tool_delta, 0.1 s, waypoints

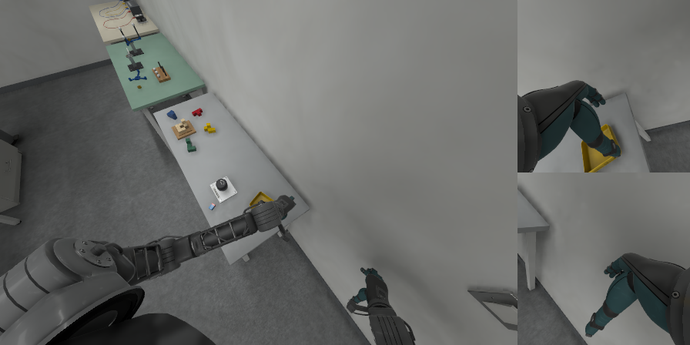R 366 752 -29, -1 100 0, 60 1 80, 96, tips 15 -12 123, 21 106 124, 4 106 125, -13 107 122. L 102 696 221, 0 100 0, -66 0 -75, 87, tips 15 5 124, 23 -95 126, 6 -99 125, -10 -40 66. Base. Head 37 59. Camera 875, 0 86 52, 100 0 0

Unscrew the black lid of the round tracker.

R500500500499499500500 L442509509499501547483t500490500i500507500m500509500r500499500 B500500500 E499500
